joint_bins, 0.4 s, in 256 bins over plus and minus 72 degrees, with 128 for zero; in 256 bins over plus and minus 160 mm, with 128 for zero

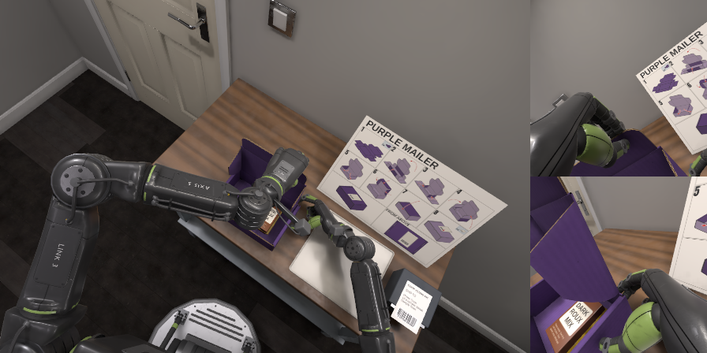R joints 43 45 -44 86 99 -46 18, 548 -135 907, -18 79 -59, 98 21 -2, 66, tips 15 6 125, 23 87 126, 6 87 125, -10 40 66, -21 39 60. L joints 116 8 -105 93 48 -63 90, 579 -95 1126, 46 -10 -88, -86 21 -47, 0, tips 15 -37 124, 21 -50 125, 4 -50 125, -13 -52 122, -28 -51 110. Torso joints 403. Base. Camera 219 -92 1810, 41 9 -91, 35 -93 7

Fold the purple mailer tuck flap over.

128 128 128 128 128 128 128 175 128 128 128 129 128 128 128 128 128 128 128 128 128 128 128 127 131 123 151 98 112 153 0 128 128 128 128 128 128 128 128 128 128 128 128 128 128 128 128 128 128 128
